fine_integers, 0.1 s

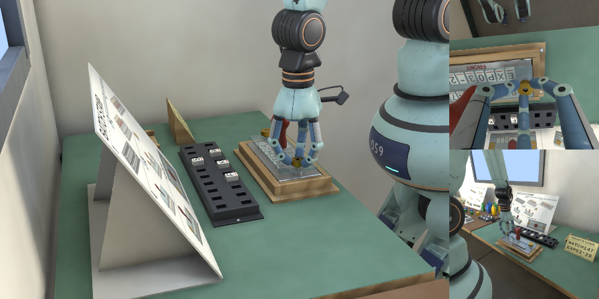R 321 70 888, 1 0 -100, 62 78 0, 21, tips 0 -17 146, 18 9 147, -16 9 146. Base. Camera 741 941 1307, -27 -88 -38, -95 32 -5
32098,6997,88815,10354,29573,24,2055,0,-1666,14595,1753,930,14670,-1622,853,14573,0,0,0

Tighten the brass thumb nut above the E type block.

32044,7090,88815,17007,26392,83,611,0,-599,14111,-100,29,13712,-49,130,13776,-19,8,1
